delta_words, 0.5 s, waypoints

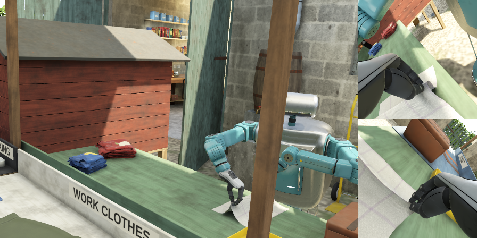R 273 644 1432, 0 100 0, 73 0 -68, 0, tips 16 44 123, 24 53 125, 5 52 124. L 452 644 1609, -1 100 1, 73 1 -68, 0, tips 14 -44 122, 17 -56 125, 4 -54 124. Base. Camera 718, 1 20 98, 100 -6 0

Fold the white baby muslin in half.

R up 22 tipaway 0t502522490i496484492m500494497 L left 1 up 22 tipaway 0t504479490i502518493m501506497 B500500500
